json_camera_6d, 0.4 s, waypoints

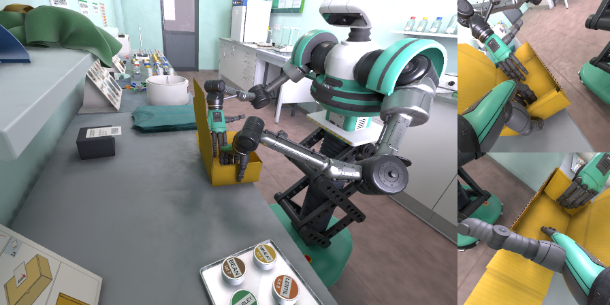R -44 -50 958, -14 64 75, 21 76 -61, 96, tips 122 1 32, 26 142 100, 5 156 98, -18 145 97, -39 122 87. L 27 66 754, -8 87 49, 28 49 -83, 40, tips 15 -19 124, 21 -74 125, 4 -73 125, -13 -75 122, -28 -76 109. Base. Camera 1244, 7 -86 -50
{"right": {"position": [-0.044, -0.050, 0.958], "rotation": [0.968, -0.074, 0.240, 0.209, 0.763, -0.612], "gripper": 0.096, "thumb": [0.122, 0.001, 0.032], "index": [0.026, 0.142, 0.100], "middle": [0.005, 0.156, 0.098], "ring": [-0.018, 0.145, 0.097], "little": [-0.039, 0.122, 0.087]}, "left": {"position": [0.027, 0.066, 0.754], "rotation": [0.958, -0.073, 0.278, 0.277, 0.491, -0.826], "gripper": 0.040, "thumb": [0.015, -0.019, 0.124], "index": [0.021, -0.074, 0.125], "middle": [0.004, -0.073, 0.125], "ring": [-0.013, -0.075, 0.122], "little": [-0.028, -0.076, 0.109]}, "base": [0.000, 0.000, 0.000]}

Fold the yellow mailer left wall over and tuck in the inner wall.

{"right": {"position": [-0.044, -0.045, 0.961], "rotation": [0.968, -0.080, 0.236, 0.209, 0.780, -0.590], "gripper": 0.096, "thumb": [0.122, 0.001, 0.031], "index": [0.026, 0.142, 0.098], "middle": [0.004, 0.153, 0.102], "ring": [-0.018, 0.145, 0.097], "little": [-0.039, 0.123, 0.085]}, "left": {"position": [0.027, 0.069, 0.752], "rotation": [0.958, -0.075, 0.276, 0.277, 0.491, -0.826], "gripper": 0.011, "thumb": [0.017, -0.043, 0.119], "index": [0.021, -0.062, 0.123], "middle": [0.004, -0.067, 0.124], "ring": [-0.013, -0.069, 0.122], "little": [-0.028, -0.070, 0.109]}, "base": [0.000, 0.000, 0.000]}
